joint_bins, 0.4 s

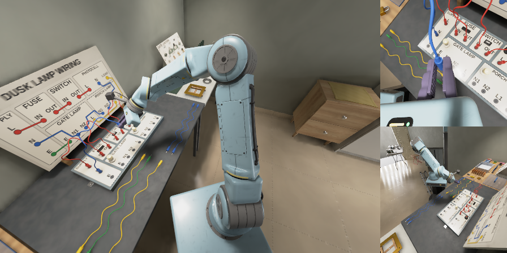R joints 11 34 51 106 27 44 69, 460 351 251, -16 77 -62, 98 20 0, 12. Torso joints 493. Base. Camera 15 165 677, 63 -17 -76, -26 -97 0

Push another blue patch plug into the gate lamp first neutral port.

142 189 166 156 192 50 75 1 128 128 128 128
